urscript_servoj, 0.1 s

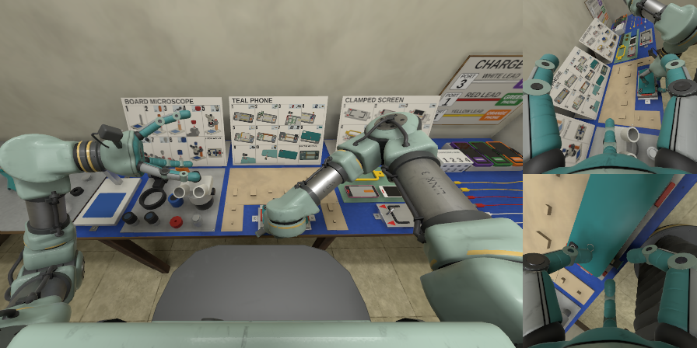R joints 89 14 -120 134 -162 98 98, 367 -46 42, 36 2 -93, -93 -1 -37, 53, tips 0 -35 136, 30 17 136, -30 17 136. L joints 26 41 10 133 -106 91 -129, 404 169 331, 36 -90 -26, -92 -38 3, 142, tips 0 82 147, 71 -41 147, -71 -41 147. Torso joints 333. Base. Head 0 49. Camera 103 2 600, 66 0 -75, 0 -100 0
servoj([1.5473, 0.2451, -2.0916, 2.3428, -2.8223, 1.7164, 1.7127]) # right
rq_move(160) # right
set_thumb([0.000, -0.035, 0.136]) # right
set_index([0.030, 0.017, 0.136]) # right
set_middle([-0.030, 0.017, 0.136]) # right
servoj([0.4469, 0.7173, 0.1790, 2.3282, -1.8486, 1.5855, -2.2492]) # left
rq_move(0) # left
set_thumb([0.000, 0.082, 0.147]) # left
set_index([0.071, -0.041, 0.147]) # left
set_middle([-0.071, -0.041, 0.147]) # left
set_torso([0.333])
set_base([0.000, 0.000, 0.0000])
set_head([-0.0015, 0.8503])

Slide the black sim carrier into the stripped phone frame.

servoj([1.5585, 0.2396, -2.1040, 2.3433, -2.8181, 1.7042, 1.6813]) # right
rq_move(163) # right
set_thumb([0.000, -0.033, 0.134]) # right
set_index([0.028, 0.016, 0.134]) # right
set_middle([-0.028, 0.016, 0.134]) # right
set_base([0.000, 0.000, 0.0002])
set_head([-0.0039, 0.8484])
